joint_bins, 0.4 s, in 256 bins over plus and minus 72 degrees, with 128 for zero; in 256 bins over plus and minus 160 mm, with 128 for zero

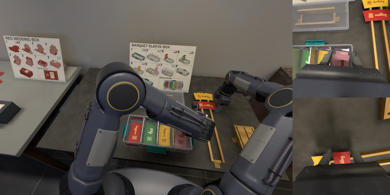R joints 17 47 6 67 -26 64 94, 577 -357 27, 0 0 -100, -99 10 0, 63. L joints -49 50 14 101 -67 57 100, 391 -133 79, 53 7 -84, -6 -99 -12, 58. Torso joints 444. Base. Camera 50 8 655, 65 9 -76, 13 -99 0

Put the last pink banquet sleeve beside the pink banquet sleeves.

128 128 128 128 128 128 128 127 128 128 128 128 128 128 128 168 128 128 128 128
